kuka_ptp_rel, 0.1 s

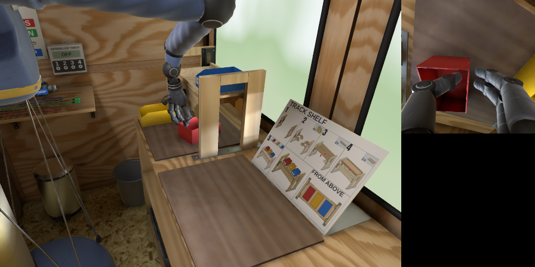R joints 84 22 -114 103 -62 -21 69, 704 -21 84, 17 3 -98, -17 98 0, 27, tips 0 -25 176, 15 24 178, -15 24 178. Torso joints 869. Base. Camera 172 -1077 661, 45 75 -48, 86 -51 0

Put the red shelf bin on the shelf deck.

PTP_REL {A1 -0.15, A2 -0.04, A3 -0.03, A4 -0.11, A5 0.09, A6 -0.10, A7 -0.09}
GRIP(19.5)
SET_thumb({thumb_x 0.0, thumb_y 1.9, thumb_z 0.0})
SET_index({index_x 0.0, index_y -1.4, index_z 0.0})
SET_middle({middle_x 0.0, middle_y -1.4, middle_z 0.0})
